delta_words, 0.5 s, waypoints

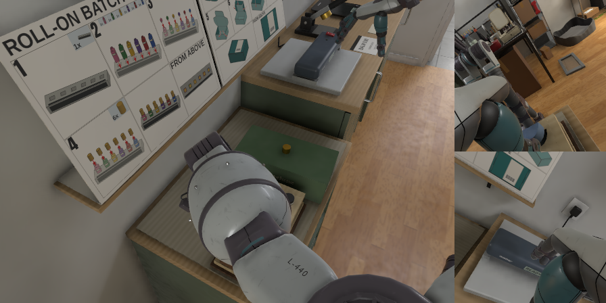R 426 499 989, -3 100 2, -78 -4 63, 119, tips 21 -14 152, 30 130 154, 6 130 155. L 58 674 366, 4 100 -2, -88 4 48, 6, tips 22 -41 152, 23 -80 154, 9 -55 79. Camera 783, -1 70 71, 100 2 0

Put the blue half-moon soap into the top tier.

R right 1t500500500i500500500m500500500 L left 1 down 8 near 1 ccw 1 close 6t501494498i501507498m500500500
